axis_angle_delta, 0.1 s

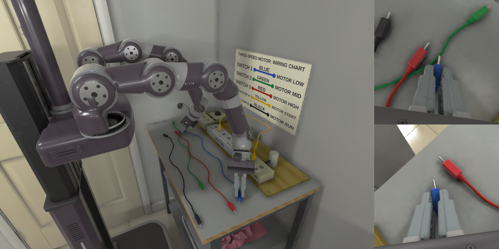R 444 -313 23, -33 -49 -80, -82 57 -1, 11. L 433 216 23, -29 50 -81, 85 52 2, 11. Base. Camera 97 -730 610, 31 82 -49, 92 -39 -6

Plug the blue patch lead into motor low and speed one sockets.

right position: -0.1 1.8 2.9; rotation: 0.67 -0.73 -0.10 4.9; gripper: 0.0
left position: 0.1 0.1 2.7; rotation: -0.70 -0.68 0.25 6.1; gripper: 0.0
base: 0.0 0.0 0.0
